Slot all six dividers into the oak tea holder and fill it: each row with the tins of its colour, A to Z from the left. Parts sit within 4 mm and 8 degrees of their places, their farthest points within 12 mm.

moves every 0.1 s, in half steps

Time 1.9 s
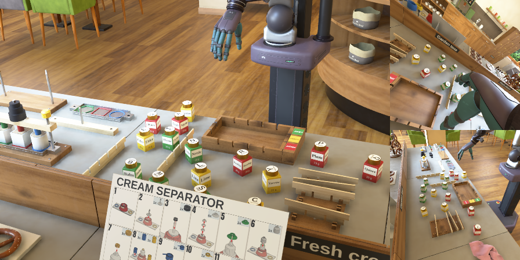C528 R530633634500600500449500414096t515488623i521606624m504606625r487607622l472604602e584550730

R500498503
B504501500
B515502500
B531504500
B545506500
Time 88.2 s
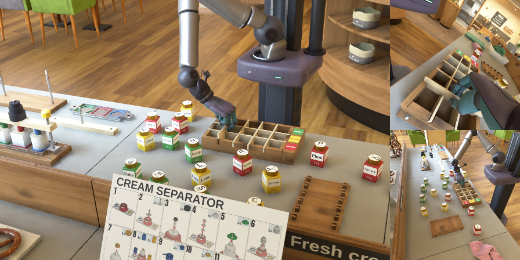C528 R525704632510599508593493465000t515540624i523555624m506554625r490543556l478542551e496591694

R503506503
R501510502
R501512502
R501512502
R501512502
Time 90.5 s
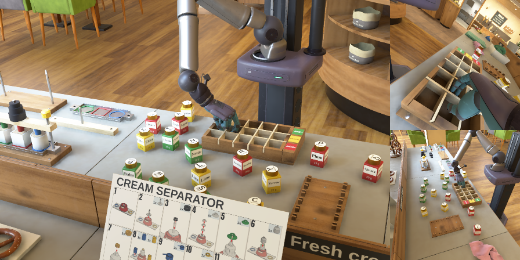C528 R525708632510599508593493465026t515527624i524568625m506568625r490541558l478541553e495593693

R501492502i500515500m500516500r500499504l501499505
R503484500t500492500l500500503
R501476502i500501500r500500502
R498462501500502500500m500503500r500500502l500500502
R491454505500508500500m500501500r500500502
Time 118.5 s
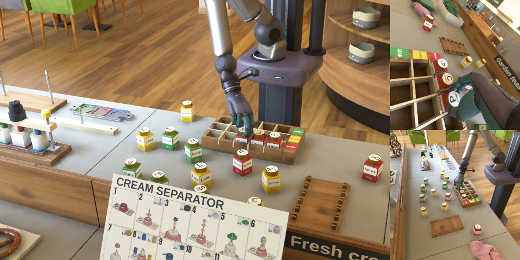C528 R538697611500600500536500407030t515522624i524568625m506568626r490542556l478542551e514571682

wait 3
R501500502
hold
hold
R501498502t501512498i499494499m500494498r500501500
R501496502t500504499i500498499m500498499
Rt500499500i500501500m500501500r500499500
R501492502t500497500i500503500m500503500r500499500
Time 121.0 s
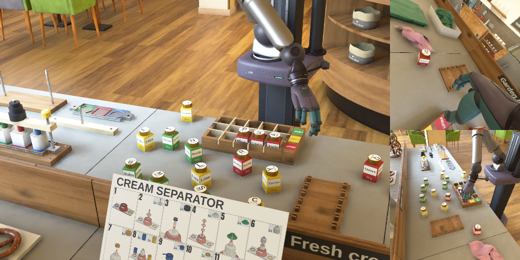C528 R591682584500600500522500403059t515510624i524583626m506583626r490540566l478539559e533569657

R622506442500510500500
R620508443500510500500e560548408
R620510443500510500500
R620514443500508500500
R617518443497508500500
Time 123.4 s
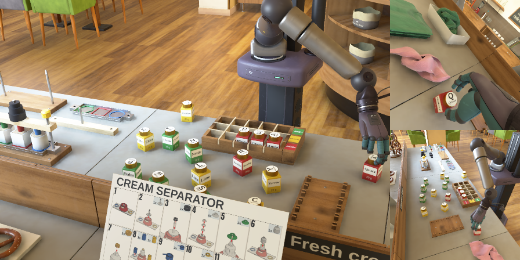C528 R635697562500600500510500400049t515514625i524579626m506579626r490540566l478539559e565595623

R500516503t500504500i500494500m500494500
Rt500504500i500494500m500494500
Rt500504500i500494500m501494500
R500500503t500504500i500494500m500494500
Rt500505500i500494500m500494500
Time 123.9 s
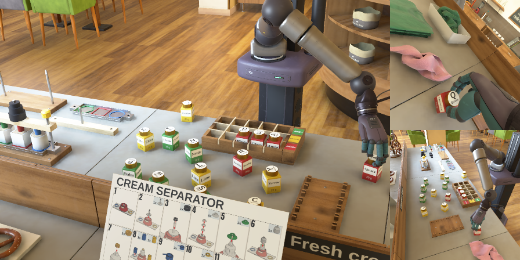C528 R635699562501600500510500401036t515519625i524570626m506570626r490540566l478539559e565596622

Rt500505500i500494500m500494500
Rt500504499i500498499m500498499
R498498504t501510498i499496498m500497498r500500498l501500498
R498492504t501516497i499494498m500495498r500500497
R500482503t501515497i499493499m500493498r500500497l501500497
R497462503t501515496i499491498m500492497r500500497
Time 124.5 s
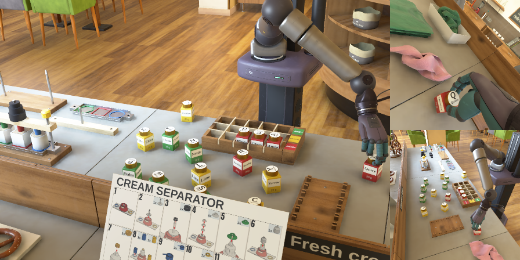C528 R635699562500600500510500401031t515522624i524568625m506568625r490540564l479539558e565596623

R490442506t501515497r500500497l501500497e480472517
R466426519498498501500r500500497
R438418533500496500500
R412426548500494500500m499493498r500501497l500500498
R396438554500492500500
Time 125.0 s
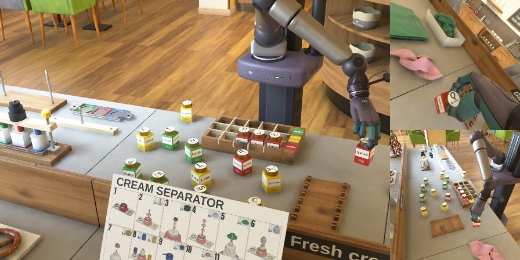C528 R627684566500600500512500401031t515521624i524567625m506567625r490540559l479539554e555584631

R388452557500492500500
R387462559500492500500t502515497r500501498l500501499
R384468561500492500500
R382472563500490500500e435452599
R381476561501492502500r499501499l500501499e440456602
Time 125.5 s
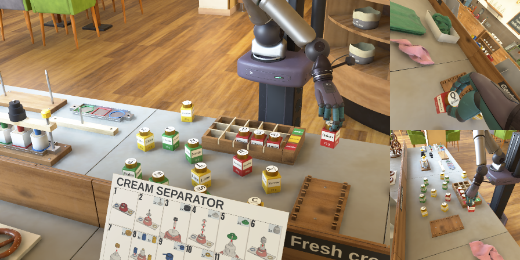C528 R604676578500600499517499402030t515521624i524567625m506567625r490541557l479540552e539570652

R381480561501492502500
R381482561501492502500
R381484561500492500500
R381486561500490500500
R381488561500490500500
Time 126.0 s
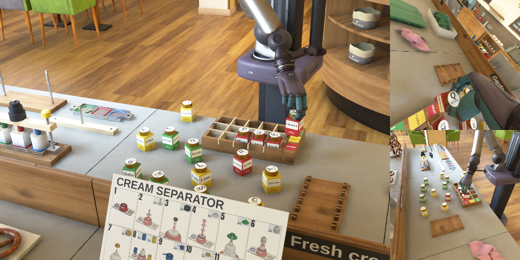C528 R575672592500600499525499403030t515521624i524567625m506567625r490542556l478541551e528563675

R380490560500492500500
R378492561500492500500
R378494561500492500500e373604632
R384496561500490500500e377632633
R409498548e407622607
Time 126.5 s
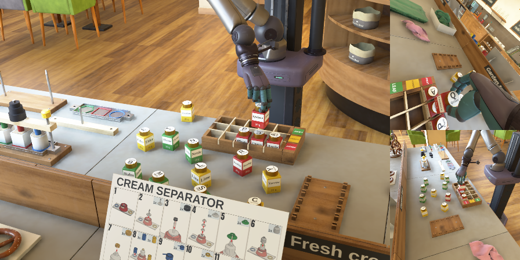C528 R549670605500600499531499405030t515521624i524567625m506567625r490542556l478541551e503581703

R440502531e438598569
R466504519501496502500e450594540
R473504515e447616530
R476504515501496502500e437664525
R473502515e441710517
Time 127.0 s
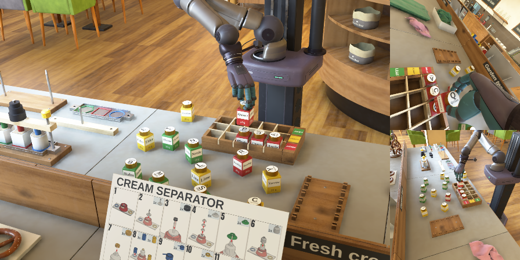C528 R539671610500600499534499406030t515521624i524567625m506567625r490542556l478541551e489607715

R478502511e457716500
R482500507e480692480
R493500504e493630480
hold
Rt500516497r500501500l500501500
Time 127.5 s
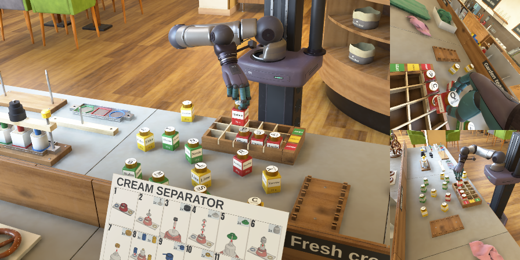C528 R535671612500600499534499406030t515521624i524567625m506567625r490542556l478541551e484643713

hold
hold
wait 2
R503500500
hold
R504500502
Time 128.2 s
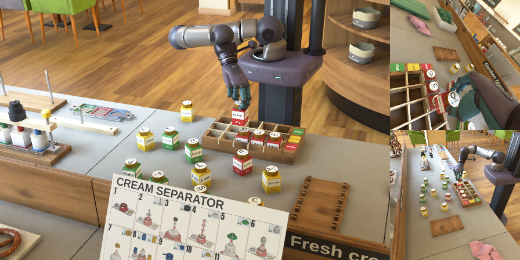C528 R535671611500600500534500406030t514522625i524567625m506567625r490543556l478542551e484643712

hold
hold
hold
R500498500498508501500
R497496503500518500500
R495494504500530500500t502515497m501493498
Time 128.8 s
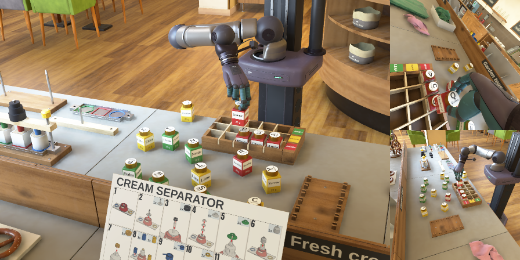C528 R535671611500600499530499405030t514522625i524567625m506567625r490543556l478542551e484642712

R492494507500538500500
R492492507499542498500e501476507
R491492508499544498500e500474503
R492492507500546500500e497474497
R491492505500546500500
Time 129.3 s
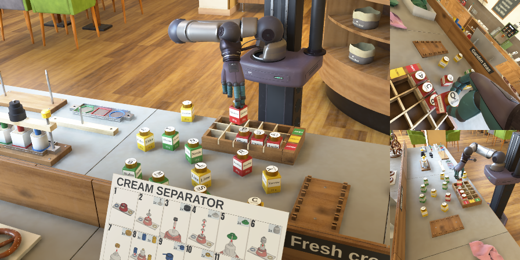C528 R534670612500600499503499400031t515521625i524567625m507567626r490543556l478542551e484637714

R491494505500546500500
R491492505500546500500
R492492507500546500500
R492492507500546500500e499464474
R490494506500546500500e499470472
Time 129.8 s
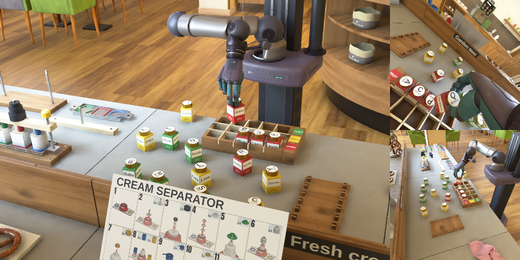C528 R531669614501600499465499406031t515521625i524567625m507567626r490543556l478542551e484628710

R490494506500546500500e501472465
R491494505500544500500t503516497i498492498e503466463
R492496507501544502500e501470459
R492498507501544502500
R490500506500546500500
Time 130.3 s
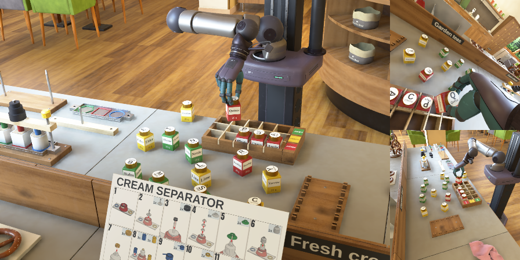C528 R529668615500600499435500424031t516522625i524567626m507567626r490543556l478542551e484622702

R490502506500546500500
R490506506500546500500e510460460
R492512507500546500500t500516497e514444461
R492520507500544500500e519434464
R492532507500540500500e521444463
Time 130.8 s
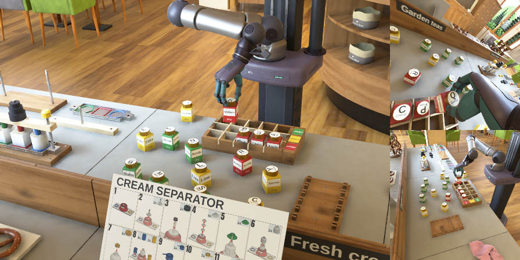C528 R526670616500600499413500451031t516521625i524567626m507567626r490543556l478542551e486613694

R493544504500534500500e514468464
R495550504500522500500e505496469
R497548503e499514477
R500532503
R501514502
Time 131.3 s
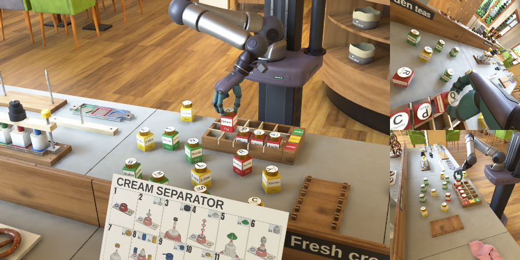C528 R525680616500600499406500465031t515522625i524567626m507567626r490543556l478542551e487610688

R501502502500500500500
hold
R501498502
R501500502
R501510502501498502500
R501522502501494502500
R501530502
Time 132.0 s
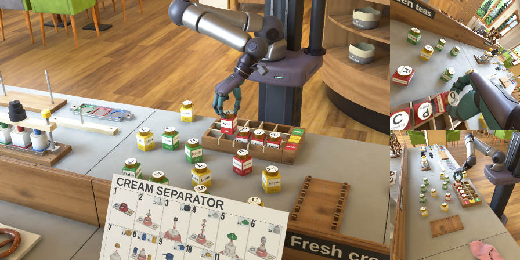C528 R525682616500600500407500464031t515522625i524567626m507567626r490543556l478542551e487611687

R500532503
R500534503
R501538502
R501544502e497530484
R501546502
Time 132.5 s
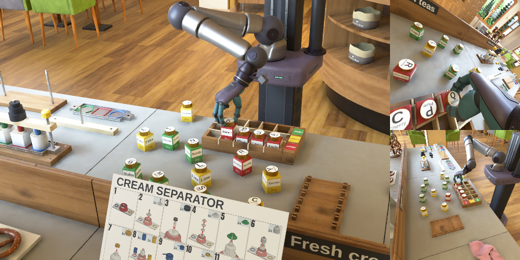C528 R525691616500600500407500463031t515522625i524567626m507567626r490543556l478542551e487615685

R501538502
R501528502
R501516502
hold
hold
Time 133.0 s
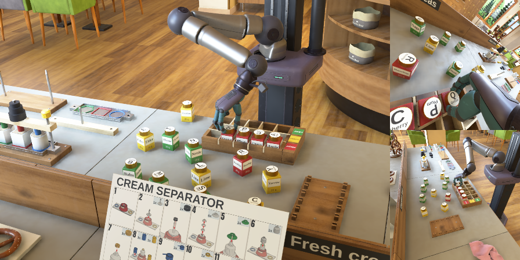C528 R525697616500600500407500463031t515522625i524567626m507567626r490543556l478542551e486618683

hold
R500498503t500508498i500496499m499496499
Rt500499500i500499500m500499500
R501496502t500498500i500502500m500502500
R501492502t500497500i500505500m501505500
R501484502t500492500i500512500m500513500r500499502l500499501
R500474500t500488500i500514500m500515500r500498504l500500503
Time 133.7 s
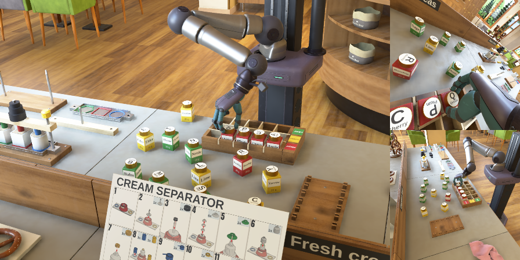C528 R525696616500600500407500463042t515517625i524574626m507574626r490543557l478542551e486618684

R502460496500502500500t500493500r500499503l500499503e504486502
R504450486500506500500m499504499r500499506l501498506
R510448460500516500500
R516454430500528500500t500501500r500499505l500500503e536456413
R524468405500536500500r500500502l500500502e556442382
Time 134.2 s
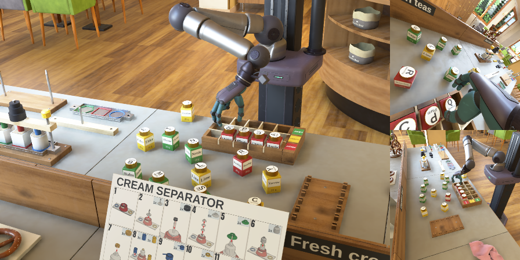C528 R526686610500600500404500471059t515510625i524583626m506584625r490540564l478539558e489613678

R527480394500542500500r500500502l501500501e568448372
R529494390500544500500r500500501e576466371
R526504390500544500500e577486378
R524520397498540501500e570512389
R522534412498534501500
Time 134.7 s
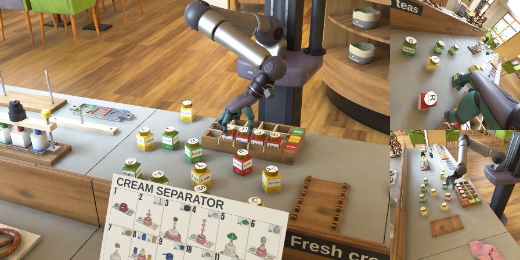C528 R532685586500600500400500503058t515510625i524584626m506584625r490540566l479539559e505606651

R514544440497524500500
R506544468
R501530489499506498500
R500514500500502500500
hold
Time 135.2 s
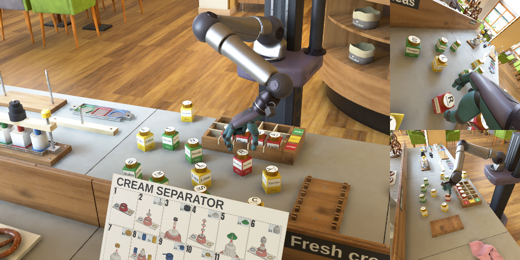C528 R534693578500600500401500514058t515510625i524584626m506584625r490540566l479539559e510613641

hold
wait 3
R498498501
R497498503
hold
hold
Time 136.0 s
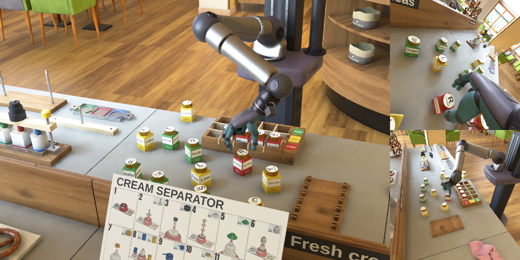C528 R534693578500600500401500514058t515510625i524584626m506584625r490540566l479539559e510613641

hold
R501514502500498500500t500504500i500495500m500495501
R503528500499496498500
R503534500t500504500i500495500m500495500
R501528502t500504500i500495500m500494500
R500516503t500504500i500494500m500494500
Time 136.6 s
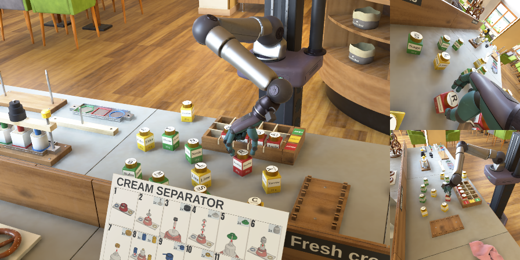C528 R534698577500600500401501512047t515515625i524577626m506577626r490540566l479539559e509615641

Rt500504500i500494500m500494500
R500502503t500505500i500494500m500494500
Rt500505500i500494500m500494500
Rt500505500i500494500m500494500
Rt500500499i500494500m500494500
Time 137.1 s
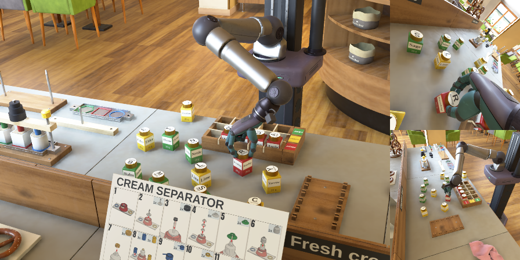C528 R534699577500600500401500512034t515520625i524569626m506569626r490540566l479539559e509616640

Rt500505499i499498499m500498499
R501498502t500511498i499497499m500497498r500500498l500500499
R501492502t501518497i499495499m500496498r500500497l500500497
R500480503t501518496i499493498m500494497r500500497
R498462504i499491498m500492498r500500497l501501498
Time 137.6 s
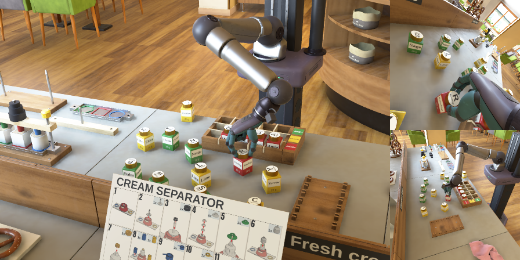C528 R534698577500600500401500512031t515522624i524568626m506568625r490540563l479540557e510615641

R497444505500498500500m500492497r500500497l501501498
R495420515500494500500t501515497r500500497l501501498
R487404530500490500500e495420546
R477400552500484500500r500501497l500500498e486406573
R465408573501480502500e476410595
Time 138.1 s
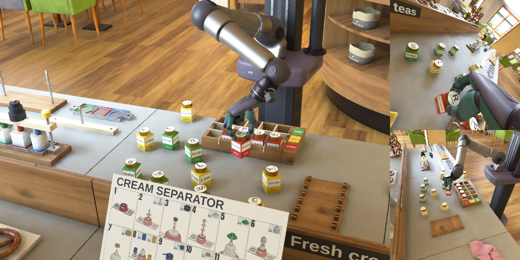C528 R533684580500600500400500508030t515522624i524567626m506567625r490540560l479541554e508602649

R457428591501474502500r500501497l500500498e465428615
R450444601501470502500e460442633
R448462608500466500500
R448474611500464500500r500501499l500501499
R448490614500464500500
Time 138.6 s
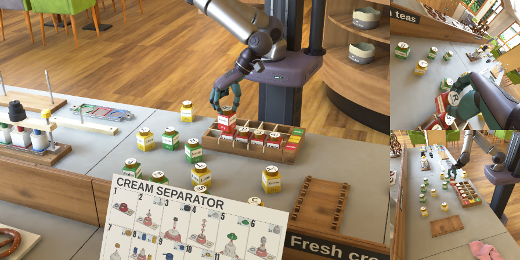C528 R522670603500600500401500484030t515522624i524567626m506567625r490542557l479541552e500588678

R450506610501466502500e478492657
R458530592501472502500
R470550569500478500500
R483556539500488500500
R493550519
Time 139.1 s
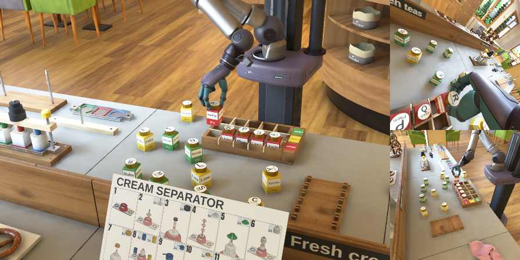C528 R513677621499600500407499464030t515522624i524567626m506567625r490542556l478542551e496590703

R500532506
hold
hold
hold
R498510501496500498500
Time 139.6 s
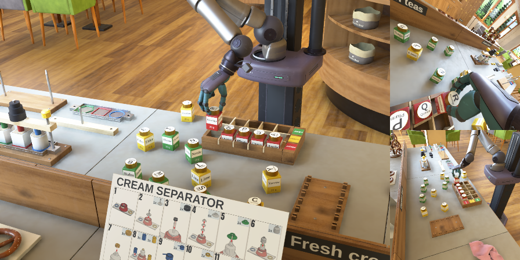C528 R513681622499600500407499464030t515522624i524567626m506567625r490542556l478542551e495591702

R498522501493498498500e487524506
R498530501
R501532502
R503534500
R503538500
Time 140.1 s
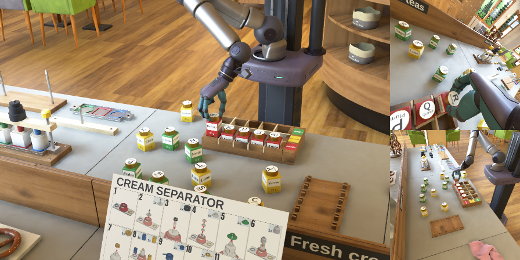C528 R513688622500600497407499463030t515522624i524567626m506567625r490542556l478542551e493596701

R501542502
R501544502t502516497m500493498r499501499
R500540503e485532486
R501530502
R501516502
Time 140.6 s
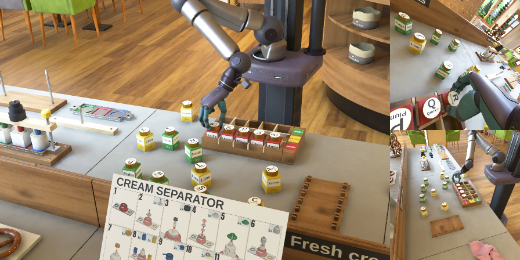C528 R513697622500600497407499463030t515522625i524567626m506568625r490543556l478542551e490602697

R501506502
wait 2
R501498502t501512497i499493498m500494498
Rt500504499i500498499m500498499
R501496502t500499500i500501500m500501500
R501492502t500497500i500503500m500504500
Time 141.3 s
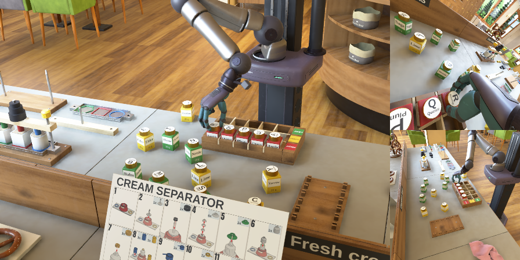C528 R512697622500600497407499463033t515520625i524568626m507568625r490543556l478542551e490602697

R501484502t500496500i500505500m500505500
R501474502t500487500i499517500m500515500r500498504l501498502
R503460495t500491500i500514500m500512500r500499503l501497503
R505450485r500499506l500499504
R512446453500498500500i500501500r500499504l500499503e512478477
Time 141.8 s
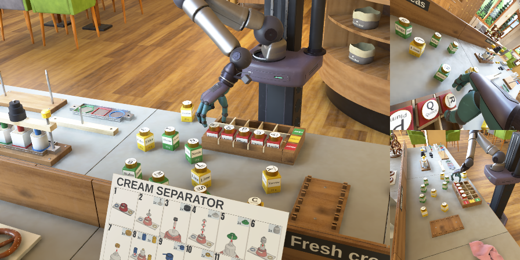C528 R513691621500600497407499463059t515510625i524584626m507583625r490541560l478539554e492598698

R518448423t500501500i500499500e508490445
R524460397500496500500r500500502l500500502
R526470384500496500500r500500502l501500502
R528482380500494500500r500500502
R530488379500494500500r500500502l501500502e519522394
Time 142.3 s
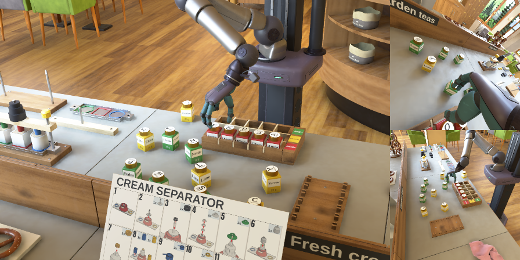C528 R517682599500600497408499461058t515511625i524583626m507583625r490540564l479539558e494597681

R530492379r500500502e522528394
R528496377500496500500e527532394
R527498379500496500500l500500501e534530399
R527500379500494500500e539534402
R528502380e545536405
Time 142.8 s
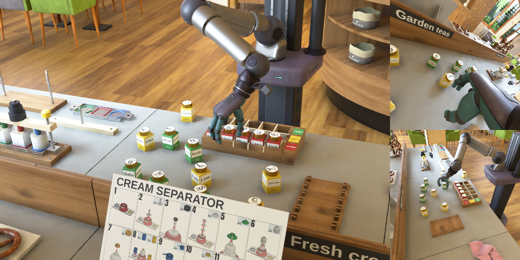C528 R523682572501600499410500457058t515511625i524583626m507583625r490540566l479539560e501604658

R527504379498494501500e551538406
R527504379e557540408
R527506379500494503500e563542411
R527508379
R527510379500494500500
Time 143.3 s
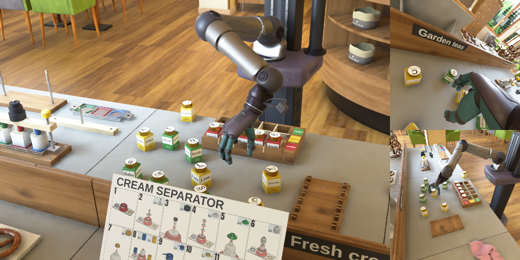C528 R530683545500600500411500454058t515511625i524583626m507583625r490540566l479539560e514612638

R525514380
R525518383500496500500
R523524390498496501500
R522530401498496501500
R515536429
